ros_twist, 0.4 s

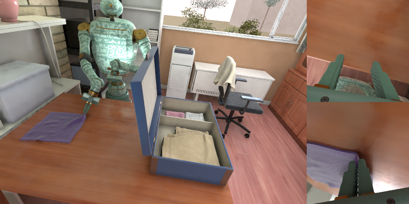R 614 -13 31, 51 -27 -82, -21 88 -42, 4. L 375 103 91, 42 2 -91, 7 -100 2, 47. Base. Camera 1462 524 709, -85 -8 -52, -14 99 9

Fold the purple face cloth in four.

right_twist: {linear: {x: -0.056, y: 0.010, z: 0.000}, angular: {x: 0.10, y: 0.10, z: 0.05}}
right_gripper: {position: 0.001}
left_twist: {linear: {x: 0.024, y: 0.072, z: 0.006}, angular: {x: 0.01, y: 0.01, z: 0.06}}
left_gripper: {position: 0.047}
cmd_vel: {linear: {x: 0.000, y: 0.000}, angular: {z: 0.000}}
